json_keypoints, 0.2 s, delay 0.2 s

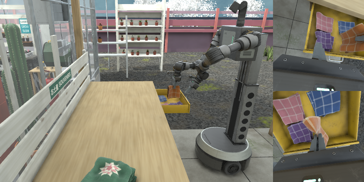R 576 -34 837, 14 2 -99, 0 -100 -2, 3. L 510 153 859, 58 -8 -81, -5 -100 7, 0. Base. Camera 1022 1750 1486, -4 -93 -36, -100 4 0
{"right": {"points": [559.4, -37.2, 956.2, 576.5, -22.9, 837.7, 576.5, -45.9, 837.2]}, "left": {"points": [439.4, 163.3, 956.0, 509.0, 143.2, 859.8, 510.0, 163.1, 858.4]}, "base": [0.0, 0.0, 0.000]}

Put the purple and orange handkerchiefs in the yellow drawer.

{"right": {"points": [549.6, -40.3, 916.2, 570.2, -19.4, 799.1, 570.3, -45.1, 797.4]}, "base": [0.1, 0.0, 0.000]}
